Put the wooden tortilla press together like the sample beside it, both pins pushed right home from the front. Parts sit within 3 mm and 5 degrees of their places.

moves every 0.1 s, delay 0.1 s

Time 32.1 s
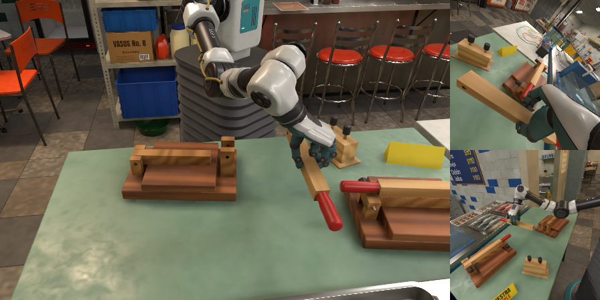C534 R546619410500600500600500508024t515525624i524565625m507565625r490542557l478542551e500598476

B494508492
B487518483
B480527475
B474535468
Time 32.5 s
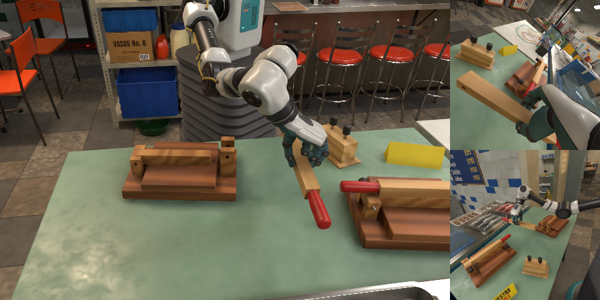C534 R541620414500600501600500504024t515525624i524565625m507565625r490542557l478542551e498598481

Rt503526492r500501499 B470540463
B467545458
B466546457
B466547457
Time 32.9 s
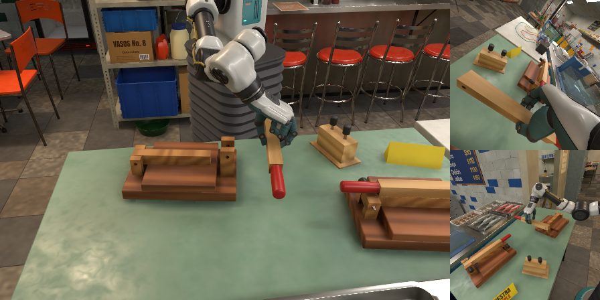C534 R527619434500600500600500493024t515525624i524565625m507565625r490543556l478542551e491598503

B468545459
B472539463
B476533469
B481525476
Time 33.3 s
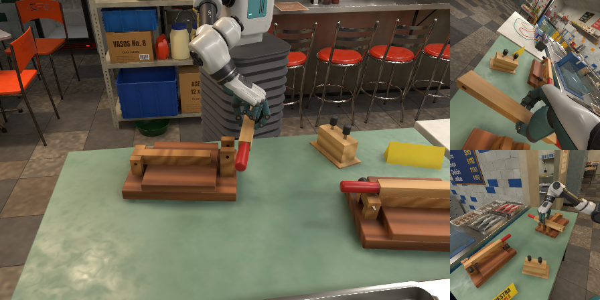C534 R515619455500600500598500481024t515525624i524565625m507565625r490543556l478542551e487597528

R499499499 B488516484
B495507493
hold
hold
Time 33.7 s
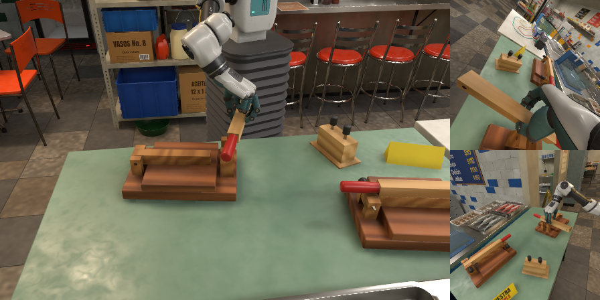C534 R510619462501600500597499477024t515525624i524565625m507565625r490543556l478542551e486597539

hold
hold
hold
hold
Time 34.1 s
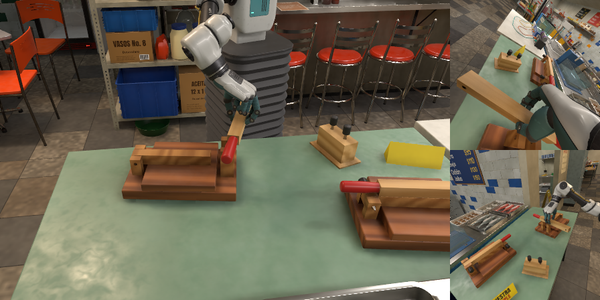C534 R510619462500600500597500477024t515525624i524565625m507565625r490543556l478542551e486598539

hold
hold
hold
hold
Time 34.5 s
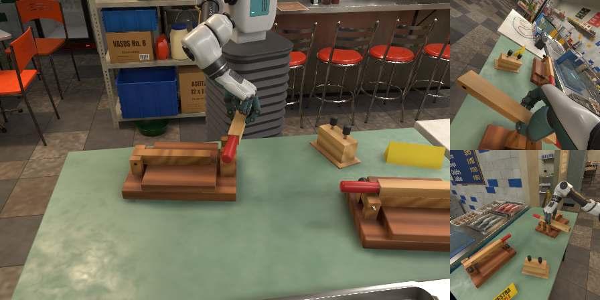C534 R511619462500600500597500477024t515525624i524565625m507565625r490543556l478542551e486598539

R496495501499505500500
R489494498499511499500
R478492494497520498500
R469492492496528498500
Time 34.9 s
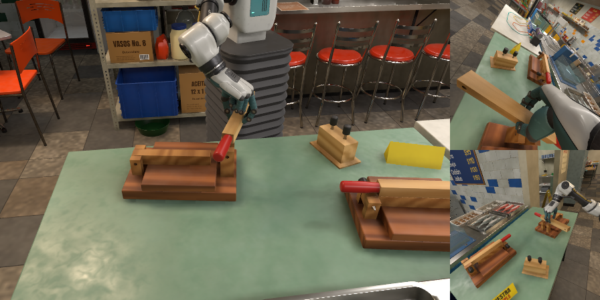C534 R508618461501600499595499467024t515525624i524565625m507565625r490543556l478542551e484599539

R462492490496535498500
R460493488496538497500t504526491
R459496487495540497500
R459499488495540497500
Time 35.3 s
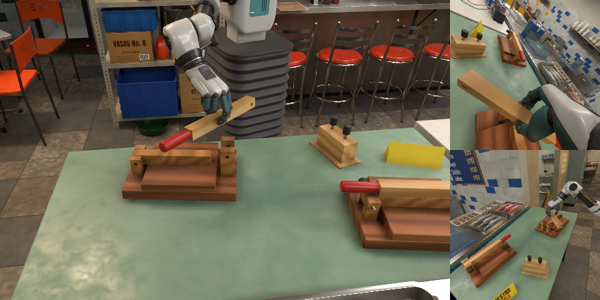C534 R492616456503600492568492427024t516526624i524565625m507565625r490543556l478542551e472607545

R459502488495540498500
R460505488495539498500
R466508489496534498500
R473509492497527498500
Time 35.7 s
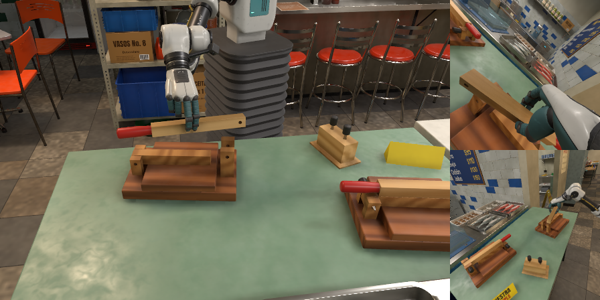C534 R475618450500599485519485403024t516526624i524565625m507565625r490543556l478542551e465612550

R483508495498518499500
R491506498499510500500
hold
hold
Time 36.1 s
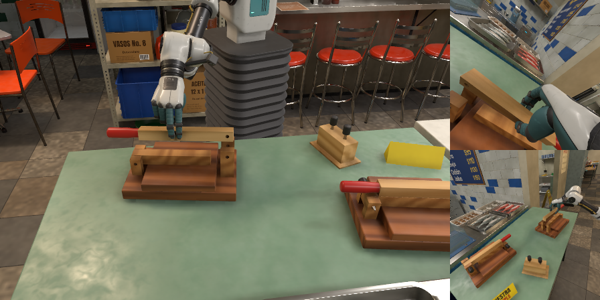C534 R468622448498598483496483402024t517526624i524565625m507565625r490543556l478542551e466615551

Rt501525492i498486496
hold
hold
R501499502499499501500
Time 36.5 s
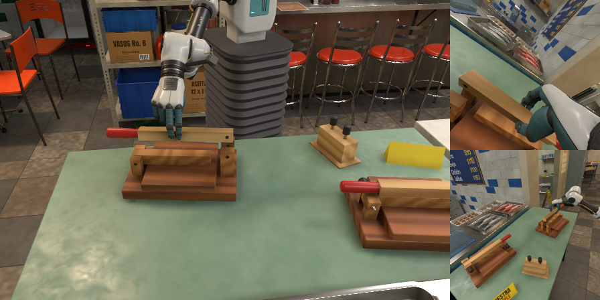C534 R468622448498598483496483402024t516526624i524565626m507565625r490543556l478542551e466615552

R502501502499499502500
R501503502
R501503501
R501504502
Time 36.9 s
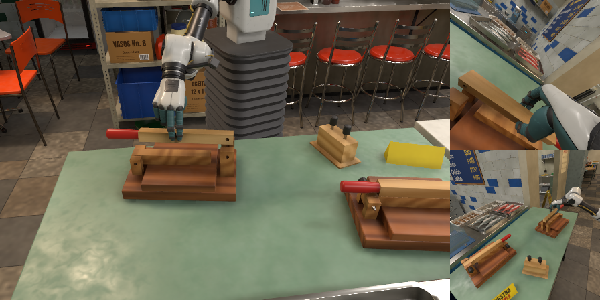C534 R468624448496598482497482402024t516526624i524565626m507565625r490543556l478542551e466616552

R501504502
R501502503
R500501504
R500499506
